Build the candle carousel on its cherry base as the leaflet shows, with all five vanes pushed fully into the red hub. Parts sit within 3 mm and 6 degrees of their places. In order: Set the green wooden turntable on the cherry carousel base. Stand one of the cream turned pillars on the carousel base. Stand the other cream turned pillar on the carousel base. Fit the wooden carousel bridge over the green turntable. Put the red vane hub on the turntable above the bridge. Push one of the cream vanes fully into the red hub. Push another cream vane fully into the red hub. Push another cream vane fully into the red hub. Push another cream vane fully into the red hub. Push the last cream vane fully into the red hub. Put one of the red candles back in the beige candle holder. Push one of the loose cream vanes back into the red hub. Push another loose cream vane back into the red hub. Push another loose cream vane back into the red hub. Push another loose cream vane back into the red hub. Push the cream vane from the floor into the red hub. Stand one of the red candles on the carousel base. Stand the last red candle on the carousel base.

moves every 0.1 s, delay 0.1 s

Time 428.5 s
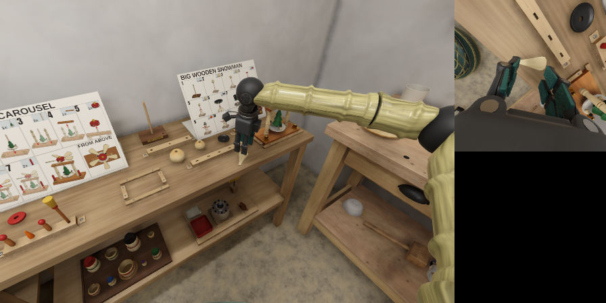C540 R514622404497599513540489591048e625564343 E500540

R501499503496483497500
R501499503496482498500
R500499502496482498500
R500500502496483498500
R501500502496483499500
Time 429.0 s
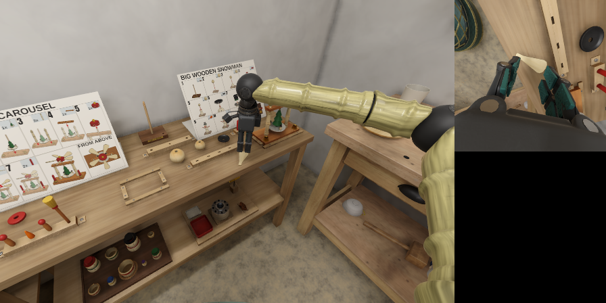C540 R515622406498600505507496600048e622565345 E500540

R501500502497482500500e496505503
R500501502497482500500
R499502503497482501500
R499502503498482502500
R500502502498482502500
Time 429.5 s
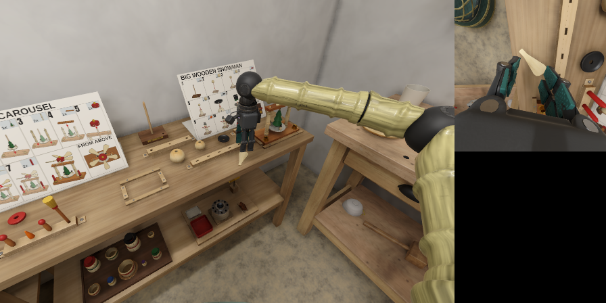C540 R515622407498600497472502596048e620567346 E500540

R500502502498482502500
R499503502498483503500e498509502
R499503502498482503500
R500502503498482503500
R499502502498482502500
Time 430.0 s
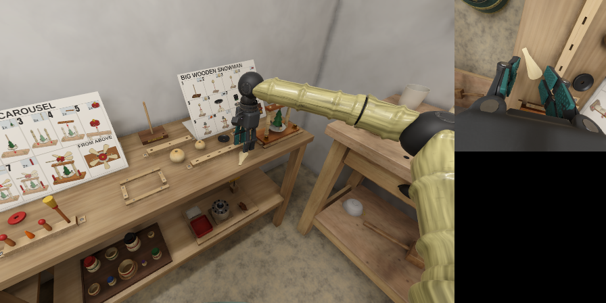C540 R515624408494600492441503581048e619570347 E500540

R499503502497482502500
R499502502497482502500
R500502502498482503500
R499502502498483503500
R499502503498483502500e495509503
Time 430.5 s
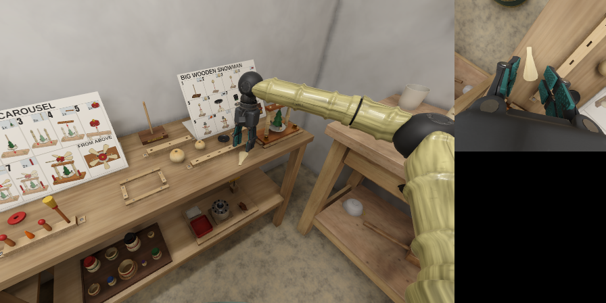C540 R514625410493599485417502555048e617572348 E500540

R499503503498483502500
R499505502498484502500
R500508501499489501500
R500511500499494501500
R500511500
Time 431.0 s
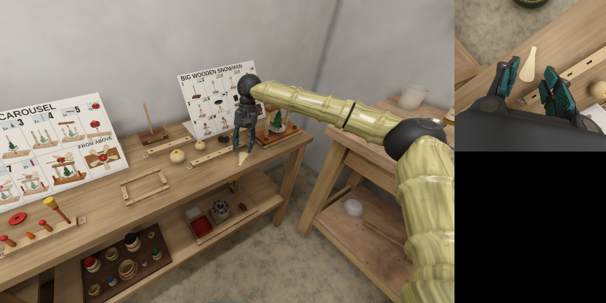C540 R514628411494598480404500529048e614577350 E500540

R500508500
R500504500
hold
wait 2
R500501500
R500502500501501500500
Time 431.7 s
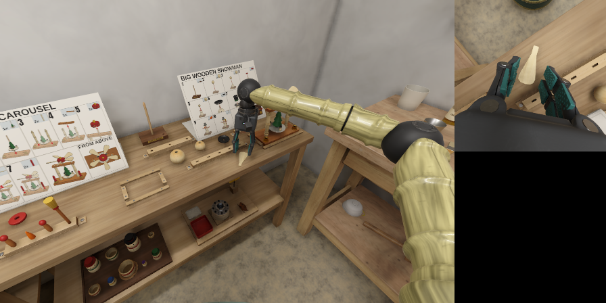C540 R514632411494598479404500527048e614579350 E500540

R500503500
R500504500
R500505500
R500506500
R500505500
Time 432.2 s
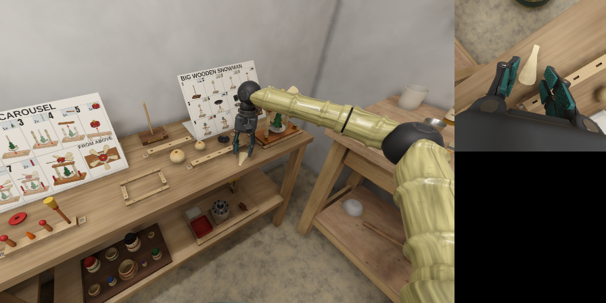C540 R515634411494598480404500528048e615579350 E500540

R499505500
R499505500
R500505500
R500505500
R500506500
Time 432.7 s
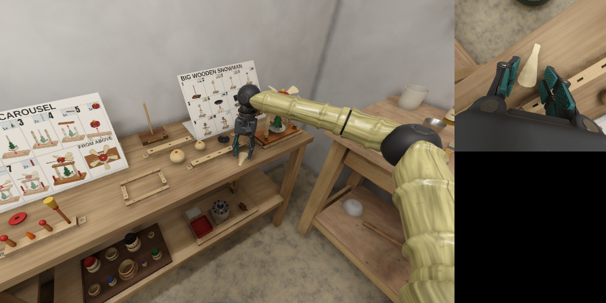C540 R514637411494598480404500528048e615581350 E500540

R500505500
R500503499
R500500500
hold
hold
hold
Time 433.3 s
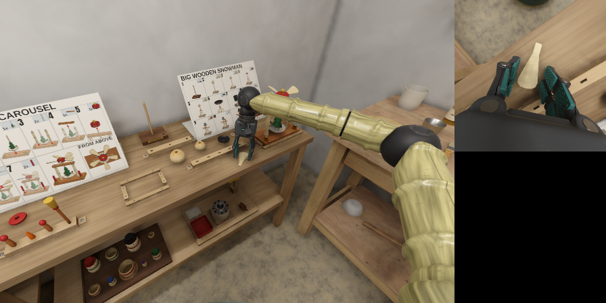C540 R515639412494598480404500528048e615581350 E500540

hold
hold
R499500499
R499499499500500500487
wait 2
R500500500
hold
R500497500500500500495
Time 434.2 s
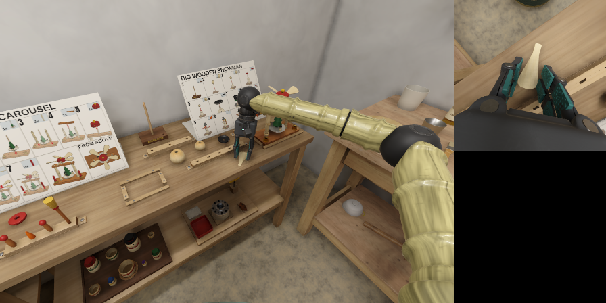C540 R514639411494598480404500528039e615581350 E500540

R500493500
R500487500
R499483500
R499485500
R500490500
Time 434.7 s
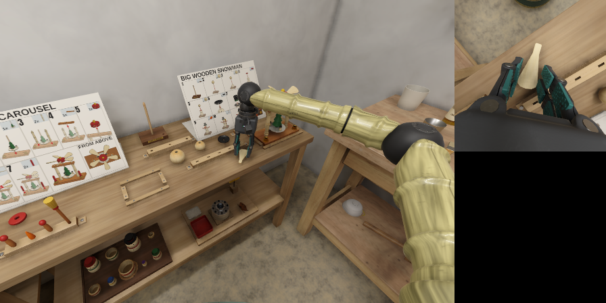C540 R514634412494598480404499528039e615579350 E500540

R500496500
hold
hold
R503497499501502500500
R508494499502505500500
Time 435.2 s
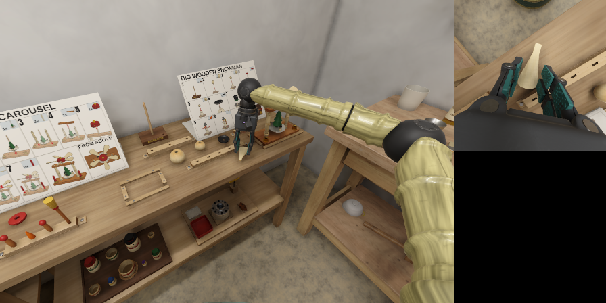C540 R515632412494598480404500528039e615577350 E500540

R515490499503510501500
R520486499504514501500
R523483499505516500500
R524483499506517500500
R524484498506517501500e526494482
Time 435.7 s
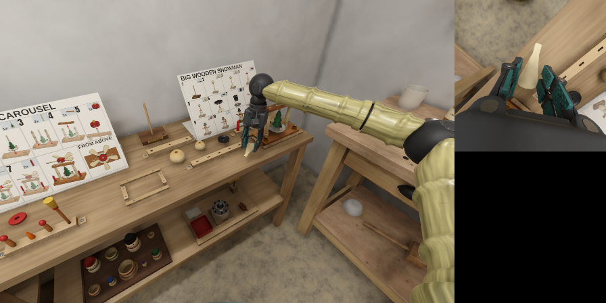C540 R523626411490599489412496547039e625574344 E500540

R525483498505517501500e526496481
R525483499505517500500e523493482
R524483499506517500500e523493481
R524483498506517501500
R525483499506517501500
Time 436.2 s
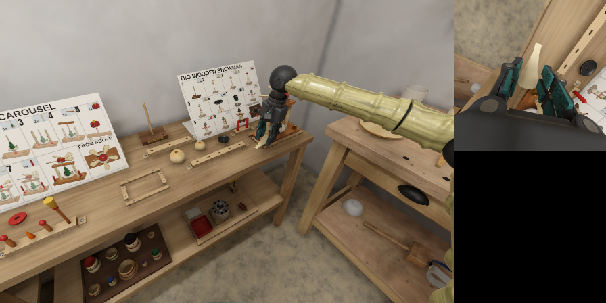C540 R537617411488599503432489572039e639570333 E500540

R525483499505517500500
R524483499505517500500
R524483500506517500500
R524483502506517500500
R523485505505517500500
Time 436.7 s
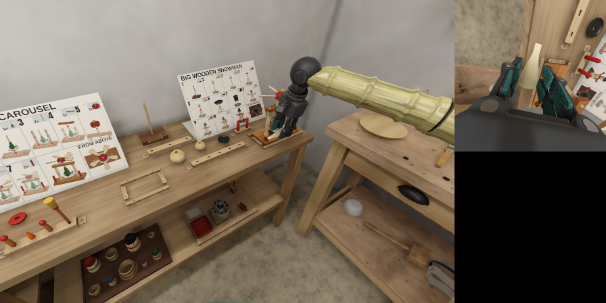C540 R551607410490598518459479589039e649566323 E500540

R521485508506517501500e508497490
R519485512506517500500e506498493
R518486515506518500500e502496497
R516486518506518500500e500494499
R516487520506517500500e498494501
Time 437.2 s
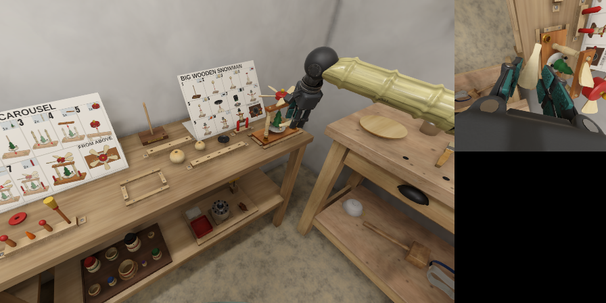C540 R563599416497595531491469595039e653563318 E500540

R516486522506517500500e496495504
R515487523506517500500
R514488523506517500500
R514487523507517500500
R515487522507517500500
